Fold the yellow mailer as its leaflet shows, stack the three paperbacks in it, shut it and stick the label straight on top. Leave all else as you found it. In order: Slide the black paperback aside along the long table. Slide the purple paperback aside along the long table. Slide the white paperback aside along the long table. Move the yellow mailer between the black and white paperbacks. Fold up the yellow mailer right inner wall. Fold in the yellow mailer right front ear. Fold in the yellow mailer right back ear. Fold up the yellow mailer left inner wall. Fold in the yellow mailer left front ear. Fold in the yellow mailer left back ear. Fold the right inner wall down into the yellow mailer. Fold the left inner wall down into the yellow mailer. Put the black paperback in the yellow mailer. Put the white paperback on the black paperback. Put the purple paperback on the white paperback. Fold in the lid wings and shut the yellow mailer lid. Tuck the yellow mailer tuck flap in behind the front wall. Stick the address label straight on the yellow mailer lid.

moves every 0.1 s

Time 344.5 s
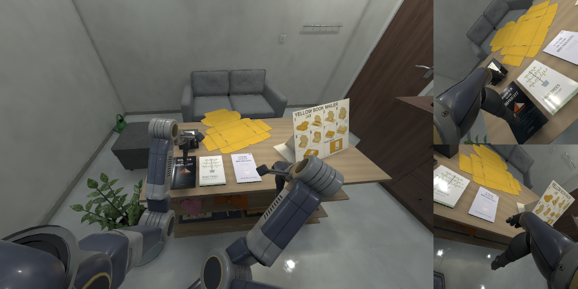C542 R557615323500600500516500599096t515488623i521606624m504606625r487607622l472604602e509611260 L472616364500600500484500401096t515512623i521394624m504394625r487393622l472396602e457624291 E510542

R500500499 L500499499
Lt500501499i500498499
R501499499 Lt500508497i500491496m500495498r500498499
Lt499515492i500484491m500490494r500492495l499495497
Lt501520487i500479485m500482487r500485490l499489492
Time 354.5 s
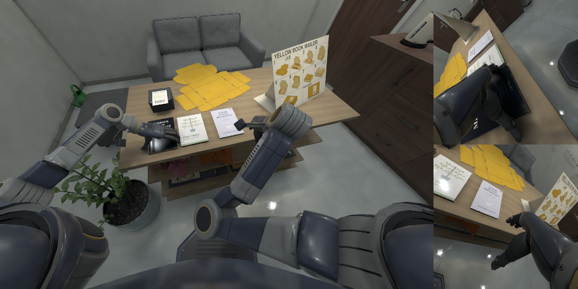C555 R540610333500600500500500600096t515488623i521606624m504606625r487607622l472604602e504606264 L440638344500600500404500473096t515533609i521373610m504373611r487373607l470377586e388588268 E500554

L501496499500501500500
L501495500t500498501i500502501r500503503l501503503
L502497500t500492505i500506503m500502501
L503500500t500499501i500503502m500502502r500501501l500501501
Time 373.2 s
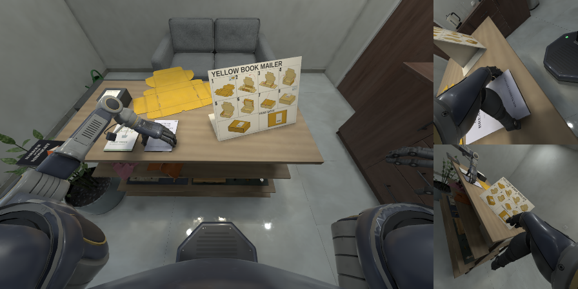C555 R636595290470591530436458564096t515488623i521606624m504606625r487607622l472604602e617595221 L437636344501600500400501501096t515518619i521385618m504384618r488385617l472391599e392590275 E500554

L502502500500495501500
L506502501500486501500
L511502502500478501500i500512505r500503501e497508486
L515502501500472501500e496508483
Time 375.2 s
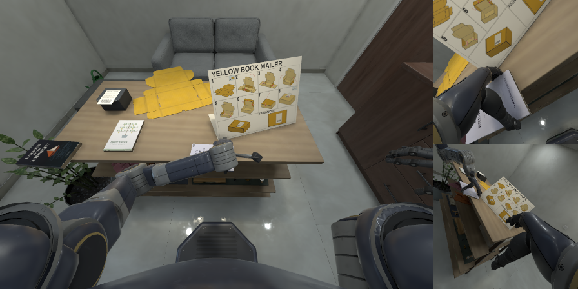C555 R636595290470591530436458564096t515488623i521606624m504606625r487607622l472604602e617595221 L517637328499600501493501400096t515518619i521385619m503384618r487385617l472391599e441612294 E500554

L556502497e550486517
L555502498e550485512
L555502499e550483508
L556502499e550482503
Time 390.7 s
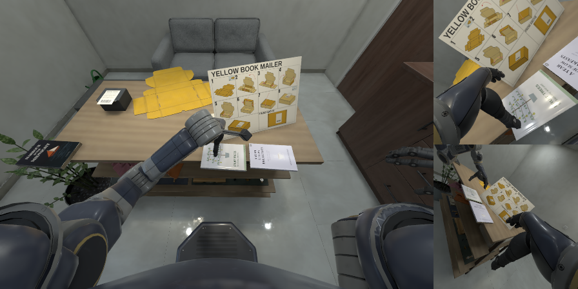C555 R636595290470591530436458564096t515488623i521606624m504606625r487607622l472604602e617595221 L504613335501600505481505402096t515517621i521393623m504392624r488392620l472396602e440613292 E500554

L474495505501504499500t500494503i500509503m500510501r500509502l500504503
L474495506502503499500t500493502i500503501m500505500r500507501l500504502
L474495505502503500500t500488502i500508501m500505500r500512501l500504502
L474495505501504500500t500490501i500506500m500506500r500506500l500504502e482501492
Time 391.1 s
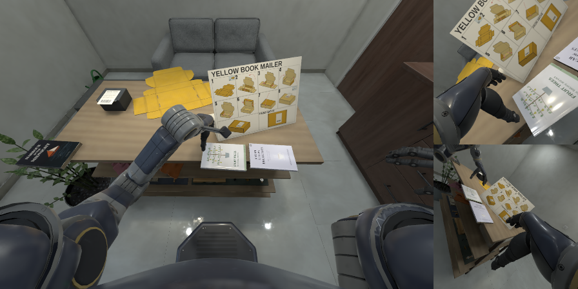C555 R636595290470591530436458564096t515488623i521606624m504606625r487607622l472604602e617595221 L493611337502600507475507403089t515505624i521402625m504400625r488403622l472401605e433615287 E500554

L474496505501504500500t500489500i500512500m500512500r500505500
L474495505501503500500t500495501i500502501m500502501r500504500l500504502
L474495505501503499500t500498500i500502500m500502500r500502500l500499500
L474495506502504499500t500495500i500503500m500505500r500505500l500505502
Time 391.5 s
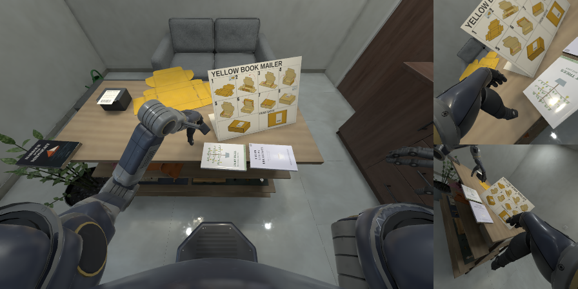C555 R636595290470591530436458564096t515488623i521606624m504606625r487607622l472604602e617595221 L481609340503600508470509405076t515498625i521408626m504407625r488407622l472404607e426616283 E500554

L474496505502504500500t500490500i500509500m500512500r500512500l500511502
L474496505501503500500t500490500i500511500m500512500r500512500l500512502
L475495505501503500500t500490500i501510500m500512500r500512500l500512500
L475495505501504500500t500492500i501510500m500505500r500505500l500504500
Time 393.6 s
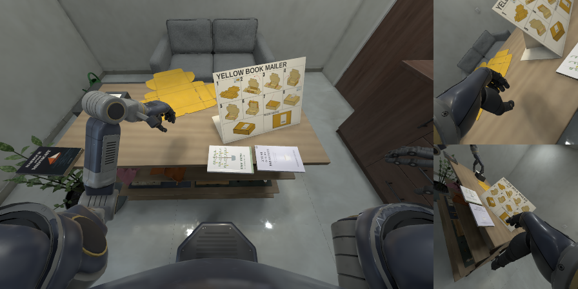C555 R635595290470591530436457564096t515488623i521606624m504606625r487607622l472604602e616596221 L455605347505599513458514411031t515476625i521430626m504430625r488429622l472427609e414616274 E500554

B522552482
B524556480
B525558478
B525558478
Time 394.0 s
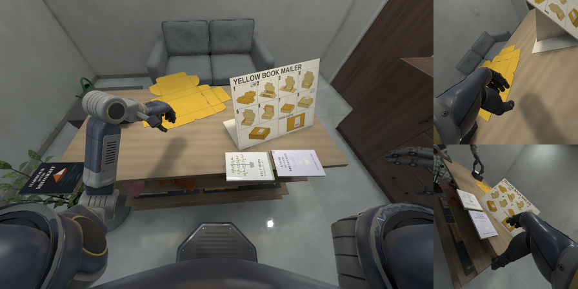C555 R636595290470591530436458564096t515488623i521606624m504606625r487607622l472604602e614595221 L456605347505599513458514411031t515476625i521430626m504430625r488429622l472427609e412616276 E500554

B524557479
B523554481
B521548483
B517541485
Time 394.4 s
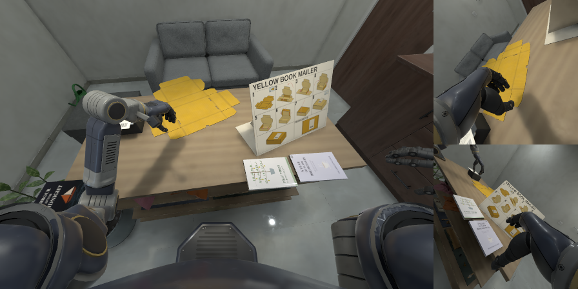C555 R636595290470591530436458564096t515488623i521606624m504606625r487607622l472604602e616595221 L456605347506599513458514411031t515476625i521430626m504430625r488429622l472427609e413616275 E500554

B513533487
B510524491
B506514495
hold
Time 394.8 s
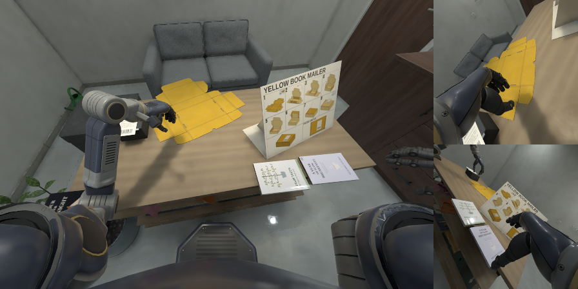C555 R636594290471591530436458564096t515488623i521606624m504606625r487607622l472604602e618595220 L456605347506599513458514411031t515476625i521430626m504430625r488429622l472427609e416616274 E500554

hold
L502499498
hold
hold
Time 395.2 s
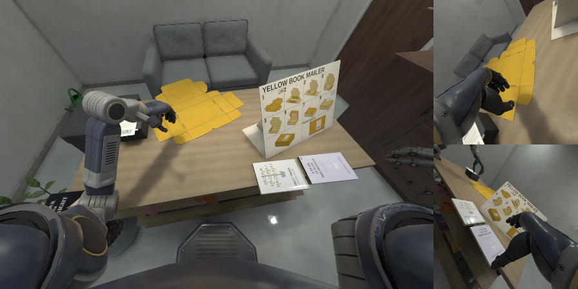C555 R636595290470590530436457564096t515488623i521606624m504606625r487607622l472604602e617595221 L456605347505599513458514411031t515476625i521430626m504430625r488429622l472427609e414616274 E500554

hold
Le490494498
Le477486496
Le470481495
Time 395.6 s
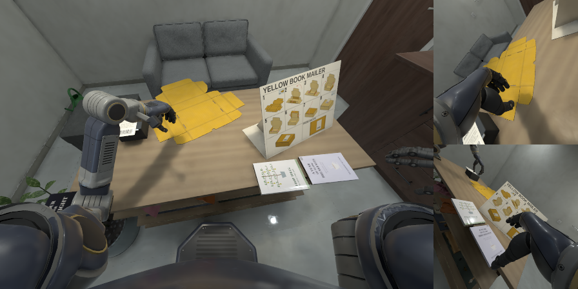C555 R636595290470591530436458564096t515488623i521606624m504606625r487607622l472604602e617595221 L456605347505599513457514411032t515476625i521430626m504430625r488429622l472427609e410613273 E500554

L499499499e469477495
Le470474494
Le471471494
Le472469494
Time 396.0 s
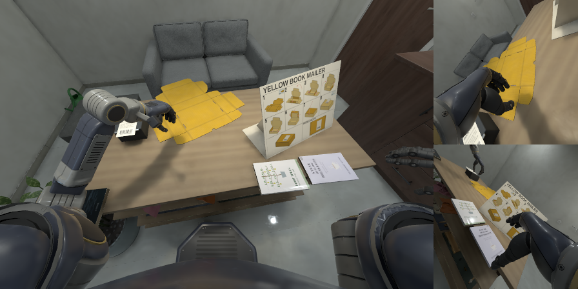C555 R636595290470591530436458564096t515488623i521606624m504606625r487607622l472604602e617595221 L456605347505599513457514411032t515476625i521430626m504430625r488429622l472427609e397601270 E500554

Le474466495
Le476463495
Le479461495
Le482459496
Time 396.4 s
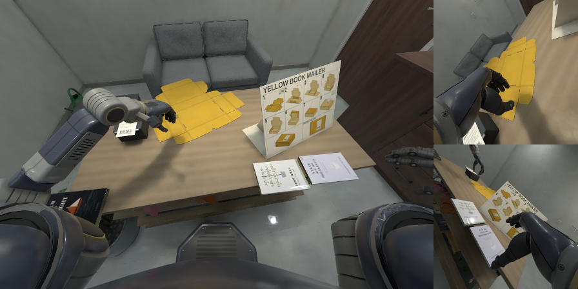C555 R636595290470591530436458564096t515488623i521606624m504606625r487607622l472604602e617595221 L456605347505599513458514411032t515476625i521430626m504430625r488429622l472427609e386585268 E500554

Le488467498
L499500499
hold
hold
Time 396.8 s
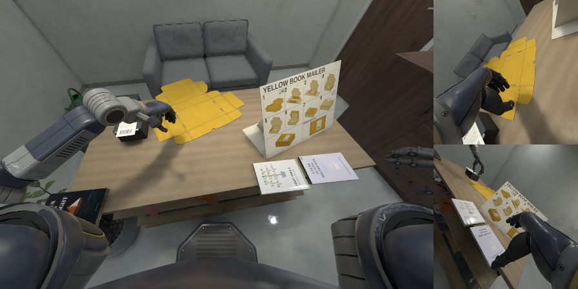C555 R636595290470591530436458564096t515488623i521606624m504606625r487607622l472604602e617595221 L456605347505599513458514410032t515476625i521430626m504430625r488429622l472427609e383576268 E500554

hold
Rm500497500
Ri498500500m500480498r500487501l500497502
Ri496500500m500453483r500460494l502476507
Ri495500500m502446459r502440468l506444494
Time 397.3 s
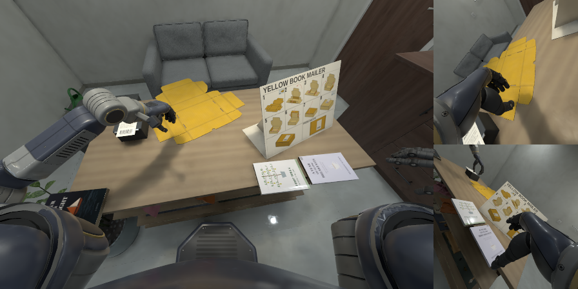C555 R636595290470591530436458564090t515488623i519605624m504580621r487587622l472596606e618595221 L456605347505599513458514411032t515476625i521430626m504430625r488429622l472427609e383576268 E500554

Rm503464455r503452451l507441464
Ri498500500m502487470r502479456l504466454
Rr501496477l501494469
Rl500501488
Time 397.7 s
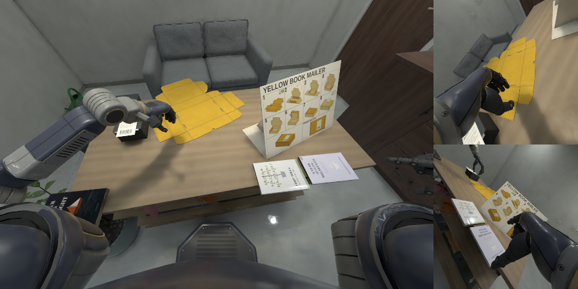C555 R636595290470591530436458564072t515488623i515605624m506544576r490540571l478538567e617595221 L456605347505599513458514411032t515476625i521430626m504430625r488429622l472427609e383576268 E500554

Rt500501500i500498500m500500499r500500497l501501495 Lt500498500i500502500m500502500r500502500l500502500
R485500505500498500500t500505502i500495502m500500499 L497504514500498500500t500495499i500503499
R465502513500494499500i500495501l500500499 L494509535499495500500t500498500i500502500m500501500l500501500e509498522
R452503519499492499500t500504501 L492514550498493500500l500501500e514497531
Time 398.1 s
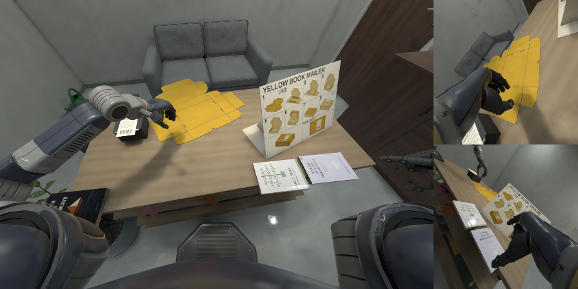C555 R629596293470591529433458561066t515492624i515601625m506544574r490540566l479539560e616598222 L455607355505599512461513409026t515473624i521432625m504432625r488431622l472429609e385576273 E500554

R446503521499492499500i500497500 L491516556498492501500e518499534
R444503521500491499500t500502501i500497501 L491516557499492501500e522500535
R445503521500491500500t500512502i500487502m500500498r500501498l501500498 L491514557499492500500e524498534
R445503521500491500500t500504500i500495500m499500500r500501500l501500500 L491514557500492500500e528498535
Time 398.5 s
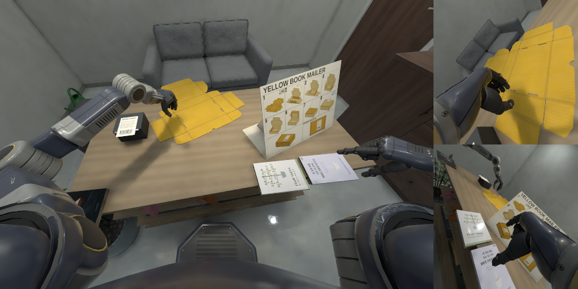C555 R604597302468592523425460552057t515497626i515594626m506544574r490540565l479539559e613605226 L451614380503600509472509404027t515474625i521432626m504432625r488431622l472430609e394575288 E500554

R445503521500491500500t500502499m500500501r500500501 L491515557500491501500e533498535
R445503521500492499500t500503498i500501499m500500501l500500501 L492517555499492501500e537498533
R445503521500492499500t500502499i500497497 L492519551500493501500e541500532
R445504522499492499500t500503499i500496496 L494523537500494500500e536505523
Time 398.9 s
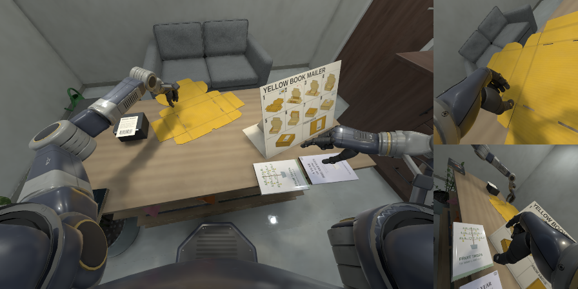C555 R580599312466593518418462542049t515503624i515590625m506544574r490540566l479539560e612608235 L447622404502600507483507402027t515474625i521432626m504432625r488431622l472430609e410574303 E500554

R445505523499494499500t500504496i500495493 L497526520e524508511
R446506525499497499500t500506493i500496493 L498524507501498501500
R448508527499501498500t499504493i499496492e500498532 L498517501501499501500
R449511529499505497500t500504493i500496493e499496533 L499513499
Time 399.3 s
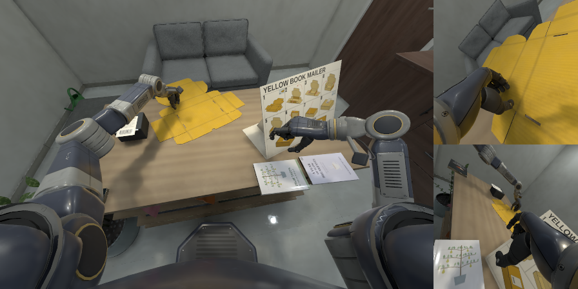C555 R556602323468594513414465539040t515509618i515583616m506544574r490540566l479539560e613607249 L446632409501600506486506401027t515474625i521432626m504432625r488431622l472430609e418578306 E500554

R451513530499507496500t500505491i500496492 L500513499
R451513531499507496500t501505492i501496495 L500511498
R451513533498508496500t500504494
R450514534498508496500t500505500i501495499m500500499r500500498l500500499
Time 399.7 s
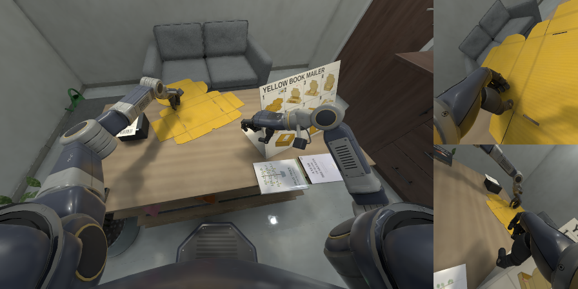C555 R536607335474596513416471547032t516514609i516578608m506544574r490540566l479539560e609605268 L446634410501600507486507401026t514473624i521432626m504432625r488431622l472430609e418579307 E500554

R450514534499508496500t499500500i500500499r500500499e483488547
R451514534499508496500t500500499m500500501r500500501 Lt502501500
R451514534498508496500m500500501r500500501
R452517532498508496500
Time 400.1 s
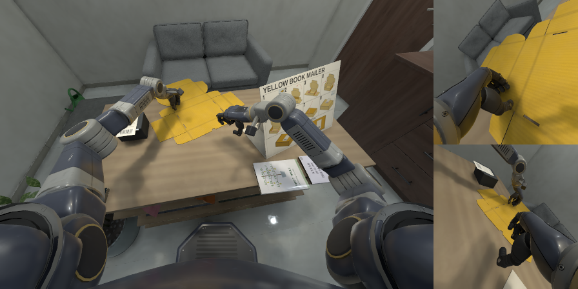C555 R512614351483598511421480558030t515516607i516578607m506544574r490540566l478539559e599599289 L447634410501600507486507401027t514474624i521432626m504432625r488431622l472430609e418579307 E500554

R453521531499507496500 Lt502500501
R459525527499506497500l500500501e465495527 Lt502500501
R467528522500505498500e470498518
R475526517500504498500 Lt502500501
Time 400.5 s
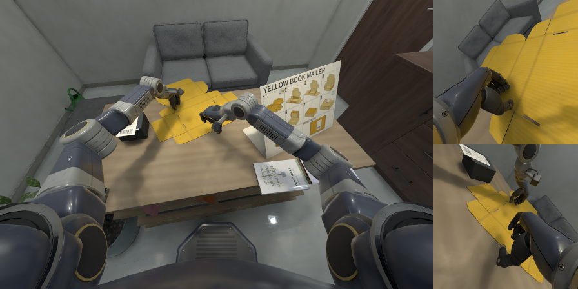C555 R494625362488599510425485565030t516516607i516578607m506544575r490540566l478539560e584597301 L447634410501600507486507401027t515474624i521432626m504432625r488431622l472430609e419578307 E500554

R482521512500503499500
R490513508500502500500
R497505504 Lt502500501
hold
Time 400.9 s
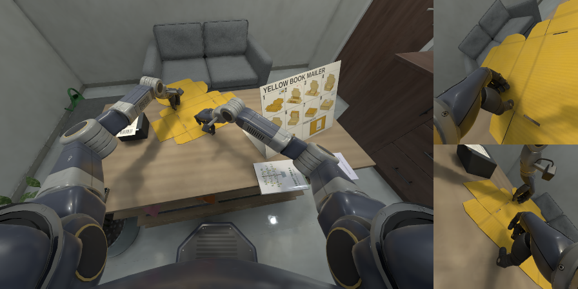C555 R488631365490599509427486567030t516516607i516578607m506544575r490540566l478539560e578598303 L447634410501600507486507401027t515474624i521432626m504432625r488431622l472430609e419578307 E500554

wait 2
Lt503500501
R500501501
R501501502
hold
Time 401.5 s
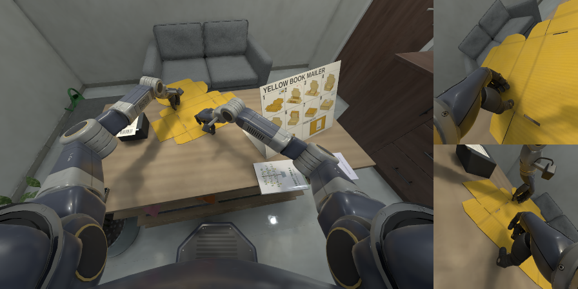C555 R489631365490599509427486567030t516516607i516578607m506544575r490540566l478539560e578598303 L447634410501600507486507401027t515474625i521432626m504432625r488431622l472430609e419578307 E500554

Lt502501500
hold
hold
R500512501498500497500 L500514499
R501522501497501495500 L500516499
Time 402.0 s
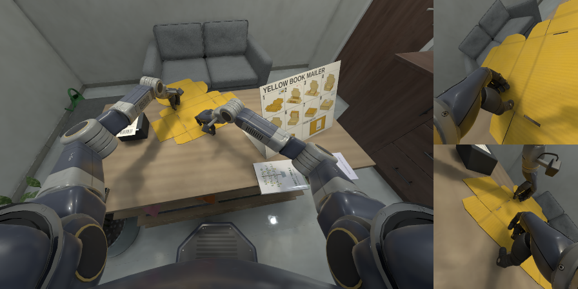C555 R489635366492599508427489567030t516516607i516578607m506544575r490540566l478539560e577598303 L446634411501600507486507401028t515475624i521432626m504432625r488431622l472430609e419579307 E500554

R500519501497501497500
R499511503498500499500
R498506506
R497504508
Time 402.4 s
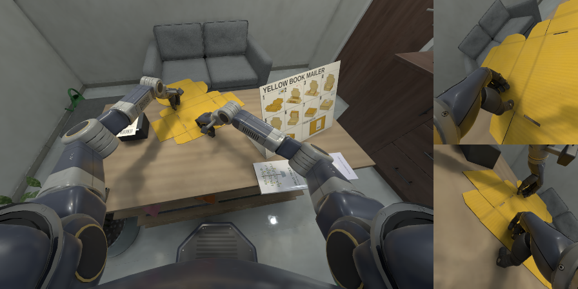C555 R489639367494600505427492568030t516516607i516578607m506544575r490540566l478539560e575598304 L446634411501600506486507401028t515475624i521432626m504432625r488431622l472430609e419579308 E500554

R496503509
R495502509
R497500506501500501500 Lt503500501
R499497503503500502500
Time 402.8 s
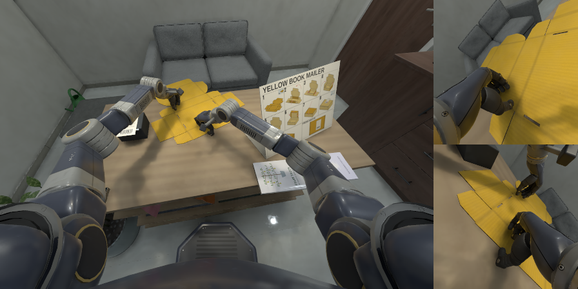C555 R487638370494600506427491568032t517514608i516578607m506544575r490540566l478539560e573597305 L446634411501600507486507401028t515474624i521432626m504432625r488431622l472430609e419579308 E500554

R499493502503500503500t499502499
R499489502503500504500t499503498e507499499
R498485502503500503500 Lt503499501
R497481503502500502500t498504498
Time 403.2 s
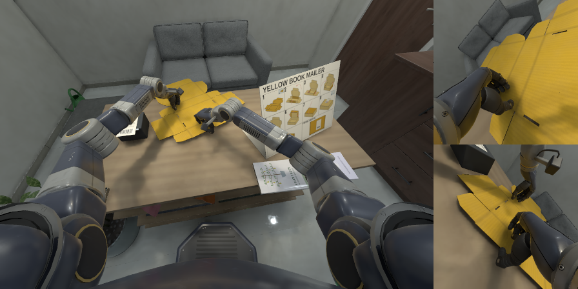C555 R487634370490599510428486567031t517515608i516578607m506544575r490540566l478539560e575597305 L446634411501600506486507401027t515474624i521432626m504432625r488431622l472430609e419578308 E500554

R496476504502500503500
R496474506503500504500
R495473507504500505500 Lt504500500
R494473508505500505500t499504498
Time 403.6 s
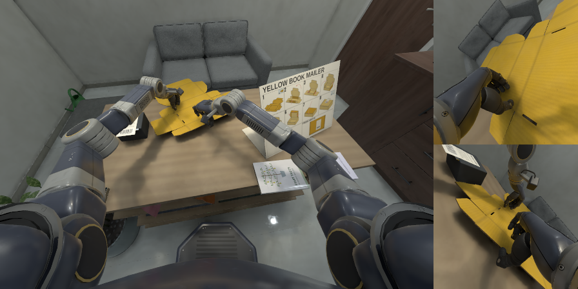C555 R486622372484598515429478567031t516515607i516578607m506544575r490540566l478539560e576595306 L446634411501600507486507401027t514474624i521432626m504432625r488431622l472430609e419579308 E500554

R493475509505500505500e502492504
R493477509506499506500
R493477509508499508500t499504498
R494475510510500510500
